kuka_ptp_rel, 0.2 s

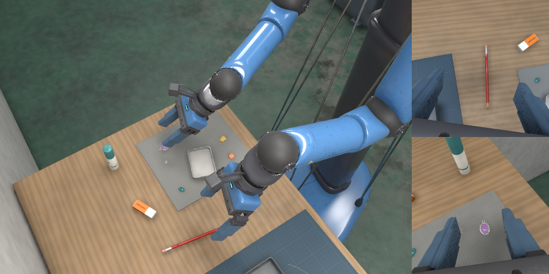R joints -32 -1 92 -35 -60 -127, 531 -61 77, 70 -14 -70, -20 -98 0, 57. L joints 6 -1 116 6 -83 162, 532 238 179, 53 -5 -84, -21 -98 -7, 94. Torso joints 806. Camera 684 553 1019, -22 -50 -84, -91 41 -1

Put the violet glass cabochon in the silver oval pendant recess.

R: PTP_REL {A1 -0.76, A2 -1.07, A3 2.84, A4 0.36, A5 -1.79, A6 -0.61}
R: GRIP(93.8)
